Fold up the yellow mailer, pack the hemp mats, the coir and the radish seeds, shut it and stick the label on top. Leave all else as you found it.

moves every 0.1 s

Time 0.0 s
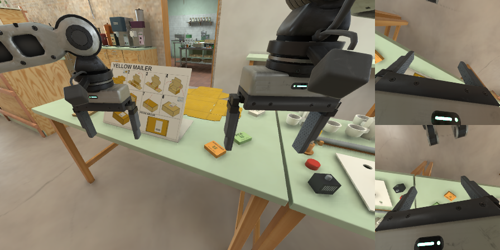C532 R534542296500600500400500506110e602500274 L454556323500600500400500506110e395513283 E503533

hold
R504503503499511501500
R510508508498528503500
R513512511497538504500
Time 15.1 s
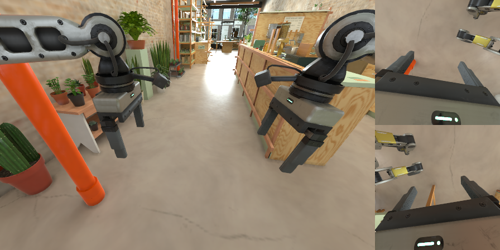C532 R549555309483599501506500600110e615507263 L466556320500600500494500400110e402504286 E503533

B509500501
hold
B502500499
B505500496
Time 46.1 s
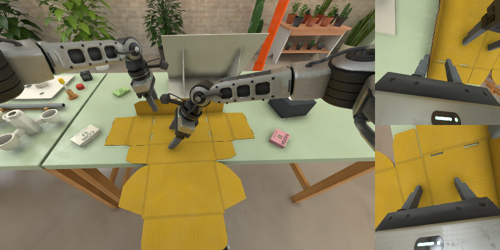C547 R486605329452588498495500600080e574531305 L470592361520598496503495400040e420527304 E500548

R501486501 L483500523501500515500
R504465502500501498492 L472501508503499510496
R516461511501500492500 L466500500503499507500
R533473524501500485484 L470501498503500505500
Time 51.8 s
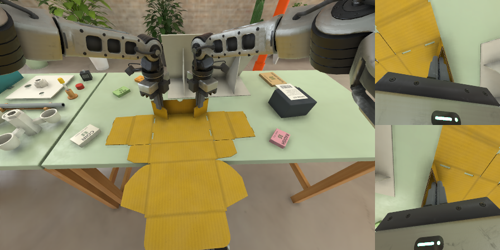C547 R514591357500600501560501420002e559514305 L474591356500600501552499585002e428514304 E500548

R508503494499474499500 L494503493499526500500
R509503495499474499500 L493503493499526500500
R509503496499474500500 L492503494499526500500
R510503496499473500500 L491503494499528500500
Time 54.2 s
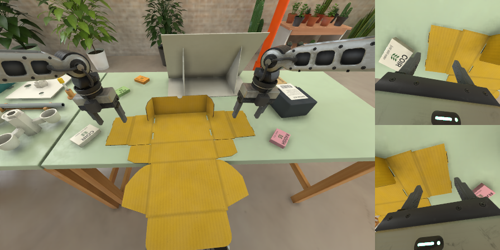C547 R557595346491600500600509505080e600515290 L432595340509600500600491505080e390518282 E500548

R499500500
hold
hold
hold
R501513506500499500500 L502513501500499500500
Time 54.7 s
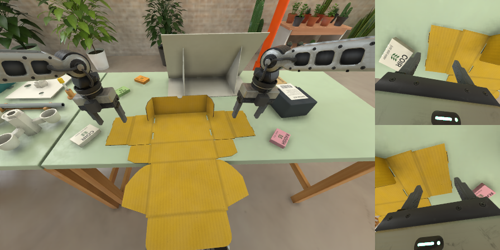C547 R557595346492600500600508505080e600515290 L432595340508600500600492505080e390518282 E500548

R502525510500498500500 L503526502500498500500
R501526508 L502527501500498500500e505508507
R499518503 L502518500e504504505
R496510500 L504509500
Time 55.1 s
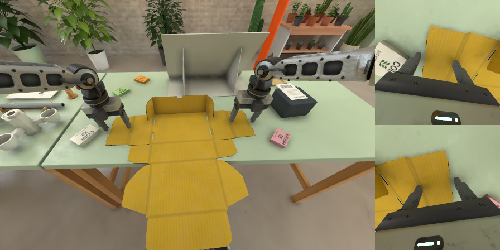C547 R557604349491600499599509507080e597521293 L433605340509600500599491507080e392521285 E500548

R492504500 L507503501
R489502500 L510502501
R489501499 L511501501
R492499499 L508499500
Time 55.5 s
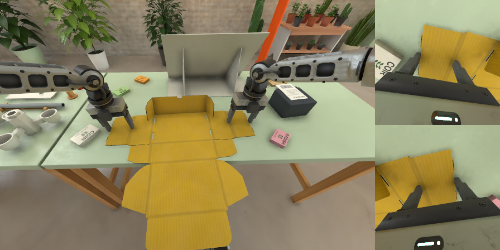C547 R555605349493600500600507506081e596521295 L436605341507600500600493507081e394521287 E500548

R494496499 L506497500
R493492499 L506493500
R493489499 L506489500
R491487499 L508486500
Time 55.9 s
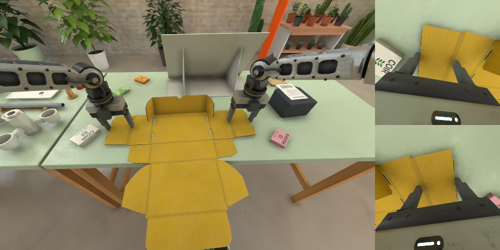C547 R555603349494600500600506507081e596519294 L436603340507600500600493507081e393520286 E500548

R490486499 L509485501
R488484499 L511484501
R486484499 L513484501
R484485498 L516484501
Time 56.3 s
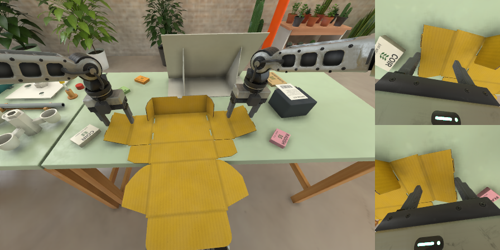C547 R553596349494600500600506506082e595516294 L438596341506600500600494508081e394518286 E500548

R485487498 L515486501
R501497500 L499496500
R518509501 L482509498
R520524502e508510497 L479525499
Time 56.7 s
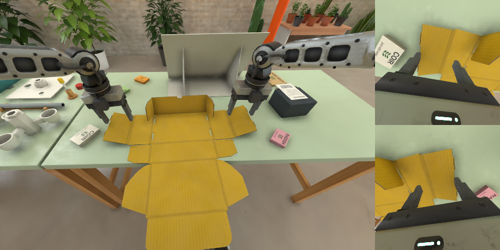C547 R554594349492600499599508507080e597516293 L437594340508600500599492507080e392518284 E500548

R512533501 L488533499
R505524500 L495524499
R501509500 L498508500
R500500500
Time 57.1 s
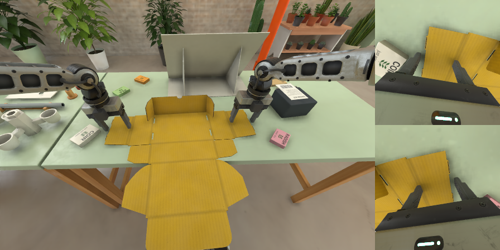C547 R557604349492600499599508507080e597520293 L433604340508600500599492507080e391522284 E500548

hold
R500500500 L501500500
R498502499 L503502499
R495503499 L506503499
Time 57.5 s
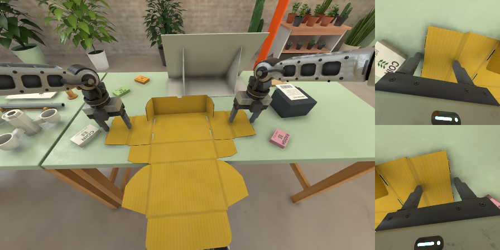C547 R557605349492600499599509507080e597520293 L434605340509600501599491507080e391522285 E500548

R492502499 L508503499e504498504
R491499499500499501500 L509499500e504495503
R493491499500500503500 L508490500500500497500
R494482500499500506489 L507482501501500493489
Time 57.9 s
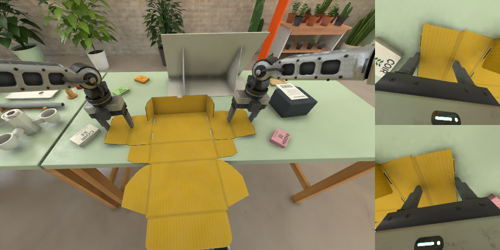C547 R555602348490599499599510507079e597520294 L436602340510599501599490508081e392521285 E500548

R492477500499500509500 L508477501501500491500
R487479499499499510483 L513478501501501490481
R483484498499499509500 L517485501501501491500
R473493498500499507479 L526493502500501493479
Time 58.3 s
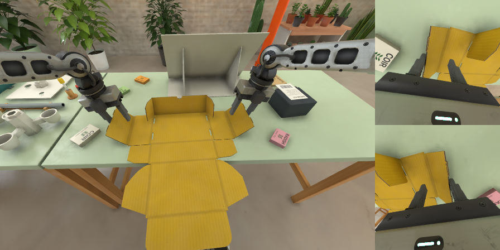C547 R551594348479598498597521507041e600518291 L440594340521598502597479507041e389519282 E500548

R474503498501500496500 L526503502499500504500
R475509497501500486475 L525509501499500514476
R486511498500500485500 L513511500498500515500
R500500501501500488488 L499504501499500512487
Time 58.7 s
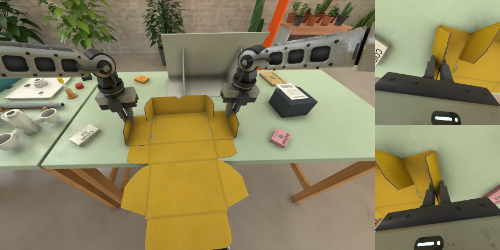C548 R545596348498600500600502507005e590515296 L446595340502600500600498508008e399516290 E500548

R503495500501500490500 L497497500499500510500
R491492500501500493500 L509493501500501507500
R487481500501500495500 L513480501500500504500e512486505
R481468498 L519466501e511481502
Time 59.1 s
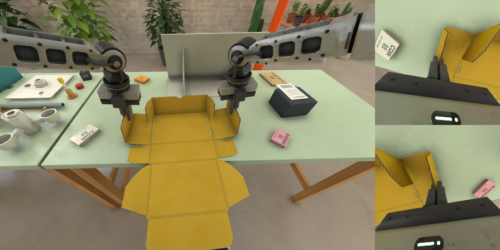C547 R544589348511599501599489507002e584510298 L447589341489599499599511508002e404512293 E500548

R472464497500500504500 L528463502501501496500
R464469497499500508500e489487500 L536469503501501493500
R457479497499500509500e486492502 L544479504501500490500
R460491497499500509500e486498504 L542491503501500489500
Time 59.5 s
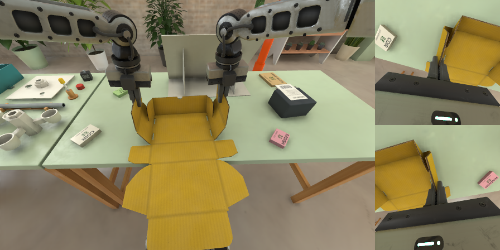C547 R529576347505600500600495507002e578504299 L461575342494600499600506508002e411505296 E500548

R488503499500500505500 L514504501501501494500
R518511502500500500500 L481514498500501499500
R531520503500500498500 L468523497500500502500
R529526503500500497532 L471528498500500503532
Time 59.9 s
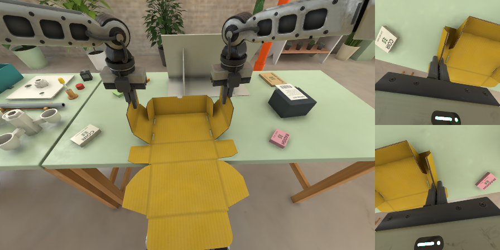C547 R537579348507600500600493507003e581505298 L454579342493600499599507508002e408506294 E500548

R516521502 L486521499
R506509501 L495510500
R501499499501500500500
R501497497501500501505 L499498497501500499505
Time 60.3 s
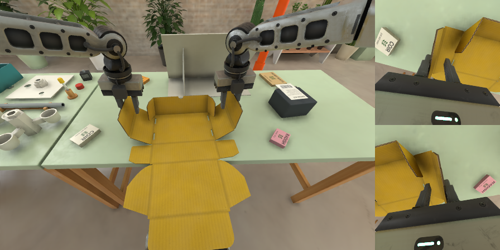C547 R539583347507600500599493508039e583507298 L452583341493600500600507507039e406509293 E500548

R507492483500500506500 L496492482501500494500
R512487467499500511516 L494486465501500489516
R508493458499500510500 L499493457501500490500
R502505457499500505517 L505506457500500495517
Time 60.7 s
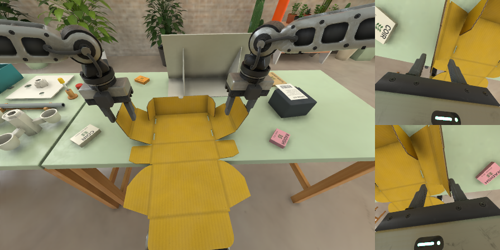C547 R542580333494600500600506507070e597505289 L451580326506600501600494507069e393509283 E500548

R497516460 L509516461e492501491
R493523465500500499508 L512523467499500501508
R489533478e493506508 L515533480
R486539491499500500500e486511515 L516539493
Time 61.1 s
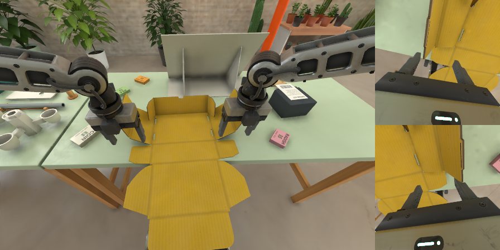C547 R539592320495600500600505507080e599506288 L456592314505600500600495507080e393511283 E500548

R490527498 L510526500
L504508500
hold
L500500500
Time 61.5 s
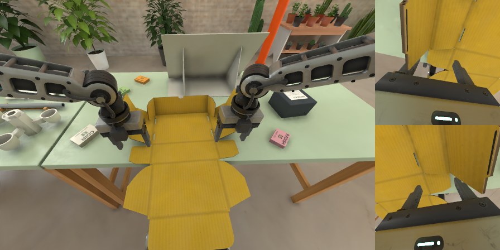C547 R537597320495600500600505507080e597508291 L458597314505600500600495507080e395513286 E500548

R500500500
hold
hold
hold
R502512497e503510501 L502511498
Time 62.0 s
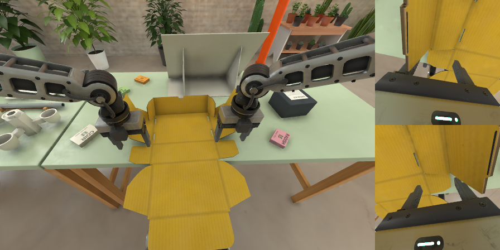C547 R537597320495600500600505507080e597508291 L458597314505600501600495507080e395513286 E500548

R503522495500501500500e506520502 L503522497500501500500
R502523496 L503523498
R500516499 L502516499
R496509500 L503509500
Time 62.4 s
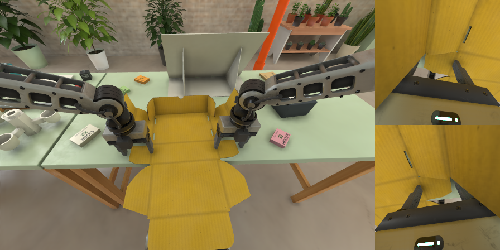C547 R537605319495600499600505506080e598515292 L459605313505600500600495506080e397517289 E500548

R493503499 L507503501
R490501499 L510501501
R490501499 L510501501
R493499500 L507499501
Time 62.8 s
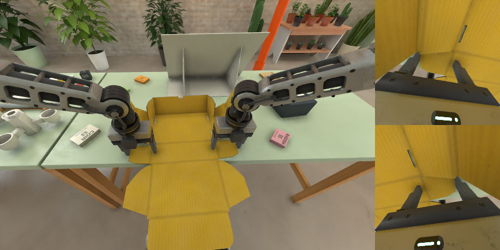C547 R535605318497600500600503506082e595515294 L462605314503600500600497507081e400517291 E500548

R495497500 L505497501
R494494500 L505494501
R494491499 L506491500
R493488499 L507488500
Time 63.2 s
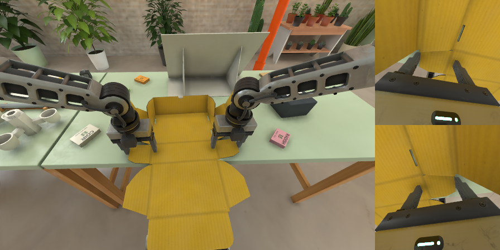C547 R535603318497600500600503506082e595514294 L462603314503600500600497507082e400516291 E500548

R492487500 L508487500
R491487500 L509487501
R489486499 L510486501
R487485499 L513485501
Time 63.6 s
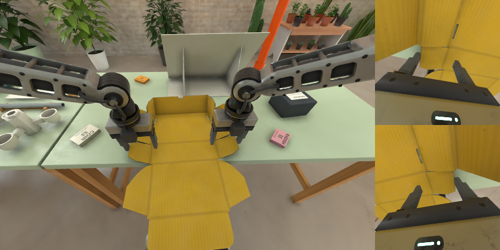C547 R533597318497600500600503506082e595511293 L464597314503600500600497507082e400514291 E500548

R488488499 L512488501
R502501500 L498501500e493500495
R516516501 L484515499e485506490
R515524501 L485524499e489511494
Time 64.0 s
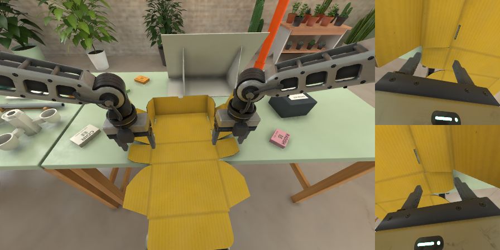C547 R536600318495600499600505506080e596512292 L461599314504600500600496507080e399513289 E500548

R505524500 L495524499
R497516500 L503516500
R492504500500500501490 L508503501500500499490
R492486500500500503500 L508486501501500497500
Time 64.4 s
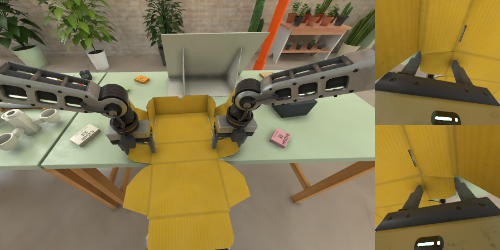C547 R535604318495600499600505506072e596516293 L461604314505600500600495507072e399517291 E500548

R490473499500500507483 L511473501501500493486
R484472499500500509500e507491493 L516472501501500491500
R478480498499500510484e502494497 L522479501501501489483
R474486498499500511500 L525486502501500489500
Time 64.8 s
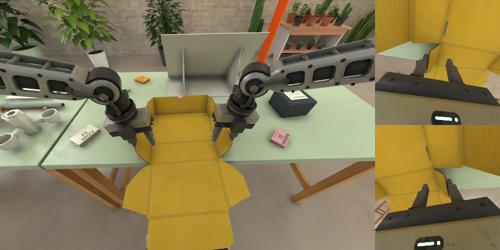C547 R528593318483599499598517506045e599512291 L468593314518598502598482506045e396514288 E500548

R470491497499500511490 L529491502500500489490
R472499498499500508500 L528499502500500493500
R476507499500500503497 L524507502500500497497
R480512499 L520513501e517503514
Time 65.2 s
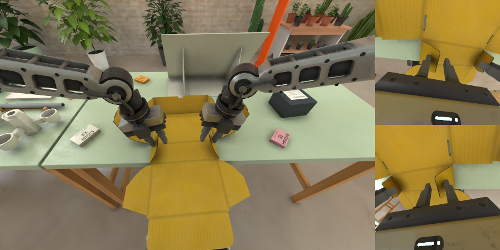C547 R517594317474597498596526506033e595514294 L480594315526597501596474506032e401515292 E500548

R483515498 L516516501e517503513
R488518499 L513518501
R491518499 L510518501
R495512500 L505511501
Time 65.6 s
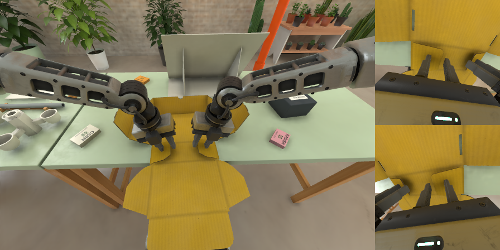C547 R512601317475597498596526506033e589517298 L485602315526597501596474506032e407518296 E500548

R499502500 L500502500
R506489501500500498500 L493489500500500503500
R514481501501500494500 L486481499501500507503
R524483502505500489500 L477483499504500511500
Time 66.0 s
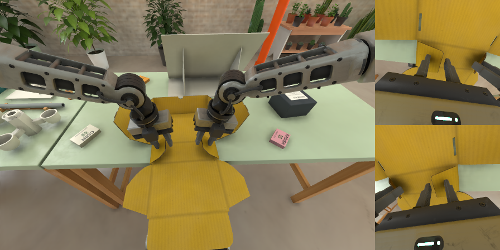C547 R516596317481598500598519506033e589515297 L481596315519598503598481506035e407515296 E500548

R530492503510501486500 L470493498507499515500
R528504504516502488500e497481495 L472504499514498514500
R521511503522502491500e497488498 L479510500521498512500
R512511503525501495500e500506502 L487511502524499508500
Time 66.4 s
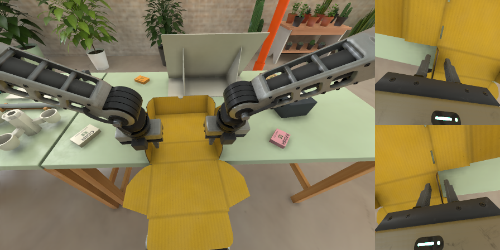C547 R527598319497596527600501506033e589507295 L470598315499596527600499507035e407510294 E500548

R506510504526500499497e503519504 L493510504526500505495e505518508
R502509506527500501500 L497509504526500503500e509527511
R499506505525500502500 L500506504525500502500e514525513
R498502503516500502500 L502502503516500501500
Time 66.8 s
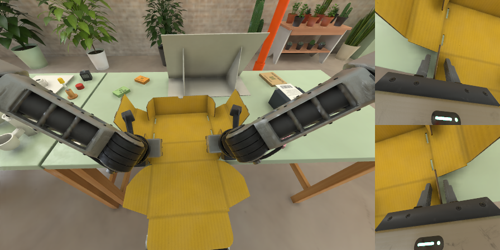C547 R528602320496580559600500507030e589516298 L469602316496580560600500506035e411518299 E500548

hold
L500500501
hold
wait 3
R500500500500500500485 L500500500500500500485
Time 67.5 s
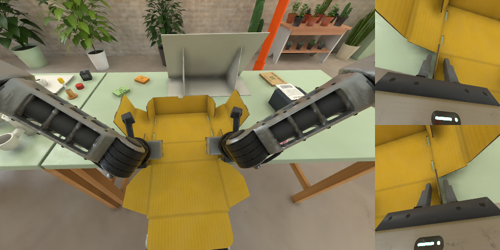C547 R527601320496579561600500506030e588518298 L469601317496579561600500507030e412520300 E500548

R499500501500500500471 L501500501500500500470
R498500501
R500501501499500499500 L499500501499499500500
R500499502492500499500e505497497 L499499501492500500500
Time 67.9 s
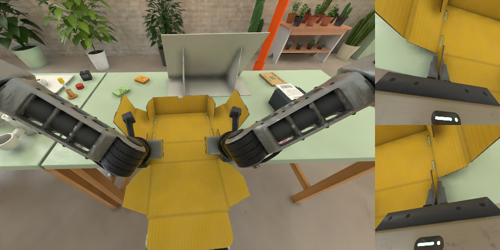C547 R527601321496579561600500507002e588518298 L469601317496579561600500507002e412520300 E500548

R500498503485500499500e510495494 L499498502485500499500
R501498504480500498500 L499498503480500499500
R501498504478500498500 L499497504478500499500
R501498505476501498500 L499498504476500498500
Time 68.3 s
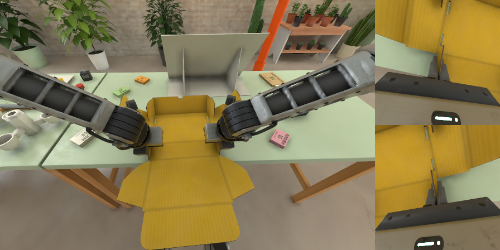C547 R527600322497593538600500507002e591514296 L469600319497593538600500507002e408513296 E500548

R501498505475501497500 L499498505475499498500
R500499505474500497500 L499498505474500499500
R500499505474500497500 L499499505474500499500
R500500505475500498500 L499499505475500498500
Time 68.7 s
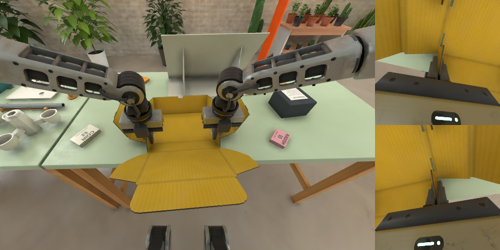C547 R526599325500600500600500507002e587514298 L469599321500600500600500507002e408514296 E500548

R500500505478500498520 L499500505478500498500
R500500502486500499500 L500500502487500499500
L500500500495500500500
R500500500
